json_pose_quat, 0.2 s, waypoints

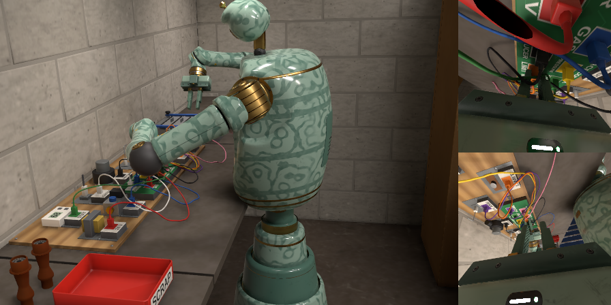R 360 -262 235, 1 58 -81, -100 2 1, 23. L 429 -22 58, 1 -57 -82, 100 -1 1, 15. Base. Camera -169 1531 641, 20 -93 -31, -98 -20 -4
{"right": {"position": [0.360, -0.262, 0.235], "rotation": [0.216, -0.665, 0.681, 0.217], "gripper": 0.023}, "left": {"position": [0.429, -0.022, 0.058], "rotation": [0.214, 0.678, 0.671, -0.208], "gripper": 0.015}, "base": [0.000, 0.000, 0.000]}

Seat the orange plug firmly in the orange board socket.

{"right": {"position": [0.359, -0.262, 0.235]}, "left": {"position": [0.429, -0.022, 0.060], "rotation": [0.217, 0.677, 0.671, -0.209], "gripper": 0.000}}
